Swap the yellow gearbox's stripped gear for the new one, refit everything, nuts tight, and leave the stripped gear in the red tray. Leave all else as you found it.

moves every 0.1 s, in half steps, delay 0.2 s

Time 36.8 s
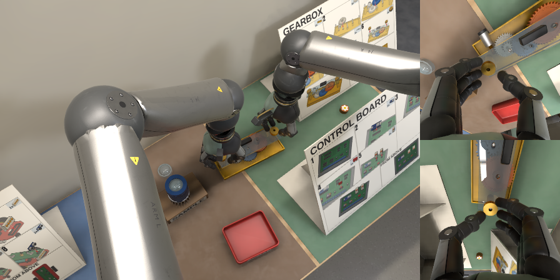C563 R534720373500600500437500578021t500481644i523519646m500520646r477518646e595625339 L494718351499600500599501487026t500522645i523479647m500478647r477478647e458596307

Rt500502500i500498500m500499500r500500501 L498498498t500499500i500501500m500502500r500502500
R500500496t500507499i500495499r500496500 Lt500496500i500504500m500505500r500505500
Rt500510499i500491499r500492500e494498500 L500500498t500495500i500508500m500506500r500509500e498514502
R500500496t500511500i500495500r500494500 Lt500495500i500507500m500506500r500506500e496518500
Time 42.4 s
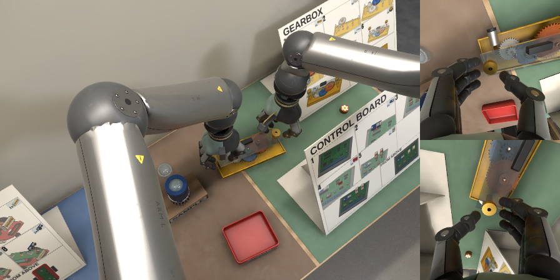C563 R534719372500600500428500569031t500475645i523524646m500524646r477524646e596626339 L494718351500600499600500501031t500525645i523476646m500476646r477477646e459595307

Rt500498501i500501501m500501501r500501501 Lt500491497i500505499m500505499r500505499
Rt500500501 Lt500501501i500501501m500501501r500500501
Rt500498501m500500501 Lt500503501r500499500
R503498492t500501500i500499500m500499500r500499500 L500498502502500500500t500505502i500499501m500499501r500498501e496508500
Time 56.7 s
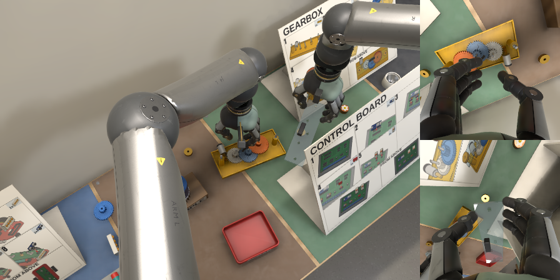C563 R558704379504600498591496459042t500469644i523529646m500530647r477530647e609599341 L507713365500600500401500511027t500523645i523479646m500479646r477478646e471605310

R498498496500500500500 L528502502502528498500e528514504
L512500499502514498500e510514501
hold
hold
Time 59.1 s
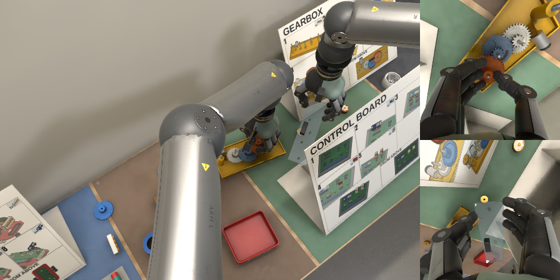C563 R559703379504600498592496461042t500469644i523529646m500530647r477530647e610598341 L519724367500600500413500550014t500514645i523487646m500481647r477488646e485615311

Lt500480491i500507497m500511497r500507497
Lt500481491m500512496r500508497
Li500506498m500514495
Lt500486493i500504499m500517494
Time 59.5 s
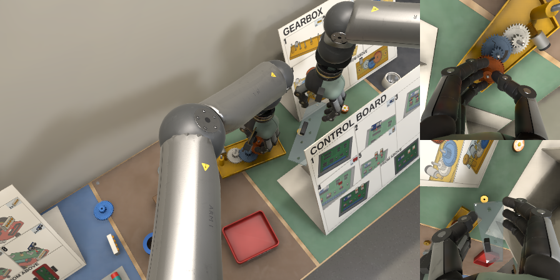C563 R559704379504600498592496461042t500469644i523529646m500530647r477530647e610598341 L519724367500600500413500550012t500511644i523489645m500482646r477490645e485615311

Lm500519494
Lt500488494i500501500m500518494
L498494496t500488495
L498490496t500489495
L498482498i500499500
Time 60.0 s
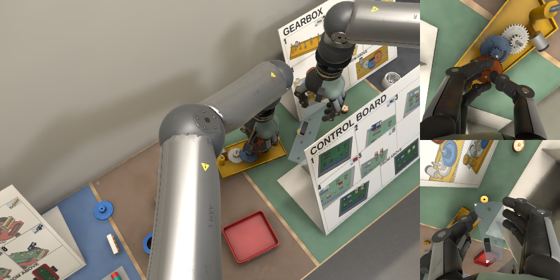C563 R559703379504600498592496461042t500469644i523529646m500530647r477530647e610598341 L519724367500600500413500550010t500508643i523497643m500479647r477497643e485615311

L498476498t500490496i500499501r500499501
L496470496t500491496i500498501m500517495
L496466496t500492496m500516495
L496462498t500493497m500513496r500499501
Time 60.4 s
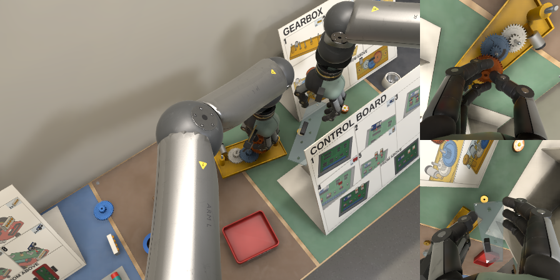C563 R559703379504600498592496460042t500469644i523529646m500530647r477530647e610598341 L519721367500600500413500550011t500508643i523496643m500479647r477497643e484613312

L498464496t500494498i500498501r500498501
L498472496t500495498m500512496
L498482496t500496498i500498501m500513496
L498490498
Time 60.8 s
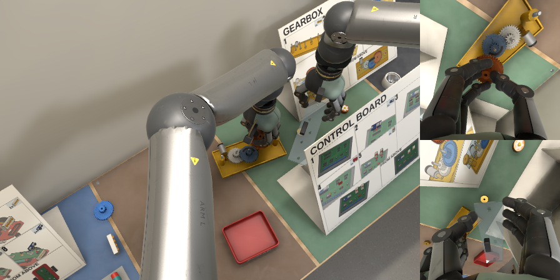C563 R559703379504600498592496460042t500469644i523529646m500530647r477530647e610598341 L519714367500600500413500550011t500508644i523495644m500479647r477496644e481608312

Lt500496498
Lm500513496
hold
L498498494t500494498r500499501
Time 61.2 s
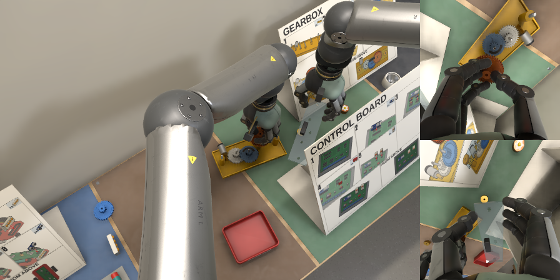C563 R559703379504600498592496461042t500469644i523529646m500530647r477530647e610598341 L519712367500600500413500550011t500510644i523493645m500481647r477495644e481607312

L497498486500500498500
L492498473
Rt500520495i500488497m500487497 L485498451
L481498428m500510497
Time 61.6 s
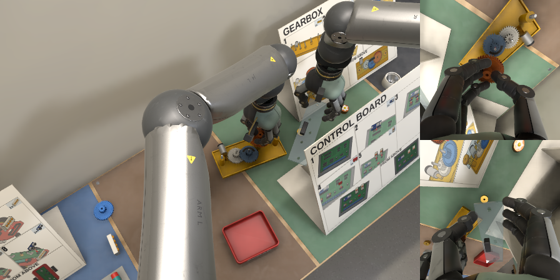C563 R559704380504600498592496460042t500469644i523529646m500530647r477530647e610598341 L519712366500600500413500550011t500510645i523493645m500481647r477494645e479607312

L476500412500498500500t500495498i500499501m500509497
L477506406r500499500
L478520412e449506486
L481538424t500496499i500499500
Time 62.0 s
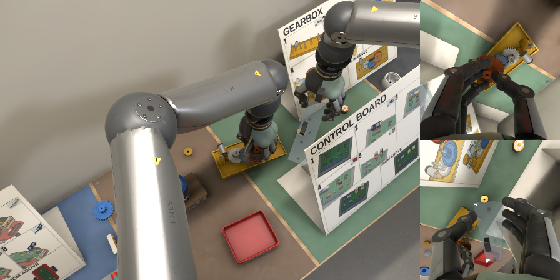C563 R559703379504600498592496461043t500469645i523529646m500529646r477529646e610598341 L515712352500600501413500549011t500510645i523493645m500481647r477494645e466605309

L486556443
L491566457
L494558472i500499500r500499500
L495544484t500497499m500506498
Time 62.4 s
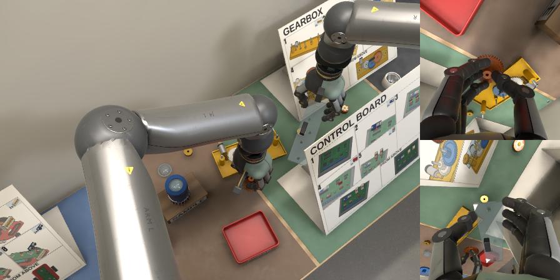C563 R559703379504600498592496460043t500469645i523529646m500529646r477529646e610599341 L512718338500600501413500549012t500511645i523492646m500481647r477493645e457609307

L499522492t500499499m500502499r500499500
L500508496t500501500m500499500r500501500
Lr500499500
L498498498t500501500i500499500m500499500
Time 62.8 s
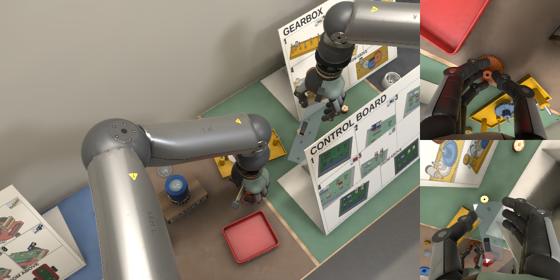C563 R559703379504600498592496461043t500469645i523529646m500529646r477529646e610599341 L511730332500600500413500549012t500511645i523491645m500481647r477492645e457616306

Lt500501500i500498500m500499500r500498500
Lt500504500i500496500m500497500r500496500
Lt500509500i500493501m500494500r500492501
Lt500510500i500490501m500492500r500489501
Li500491501m500495500
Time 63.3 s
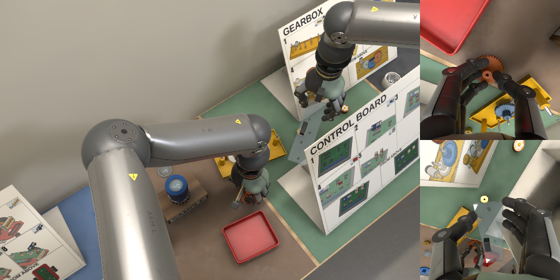C563 R559703379504600498592496460043t500469645i523529646m500529646r477529646e610599341 L511730333500600500413500549016t500513646i523490645m500479647r477490645e457616306

Lm500499499r500494500
L500498498t500502499m500502499r500497500
Lm500503499
Lm500503500
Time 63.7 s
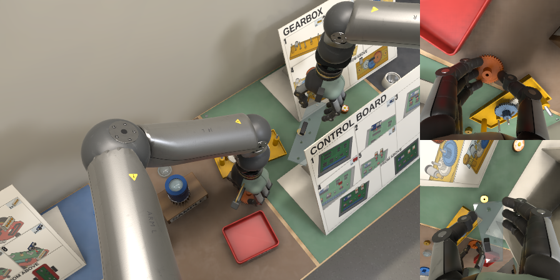C563 R559703379504600498592496461043t500469645i523529646m500529646r477529646e610599341 L511730333500600500413500549032t500522646i523480647m500473647r477480646e457616306

L502498498m500503500
Lm500503500
L500498498
hold
Lm500501500
L498496498
L498490498
L500478500
